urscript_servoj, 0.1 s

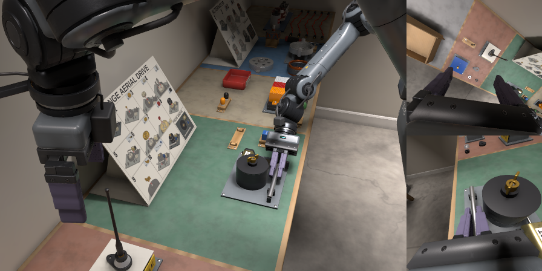R joints 78 70 -125 114 -14 24 -141, 340 -181 34, 1 82 -57, 100 -1 0, 13. L joints 145 -9 128 85 71 49 43, 525 392 436, 11 -5 -99, 33 -94 8, 94. Torso joints 537. Base. Camera 259 680 750, 28 -78 -57, -95 -33 -1
servoj([1.3612, 1.2153, -2.1774, 1.9878, -0.2482, 0.4120, -2.4645]) # right
rq_move(221) # right
servoj([2.5221, -0.1532, 2.2310, 1.4806, 1.2439, 0.8529, 0.7515]) # left
rq_move(0) # left
set_torso([0.537])
set_base([0.000, 0.000, 0.0000])

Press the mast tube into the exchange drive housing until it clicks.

servoj([1.3636, 1.2168, -2.1771, 1.9900, -0.2511, 0.4115, -2.4639]) # right
rq_move(180) # right
servoj([2.5213, -0.1538, 2.2308, 1.4814, 1.2433, 0.8519, 0.7508]) # left
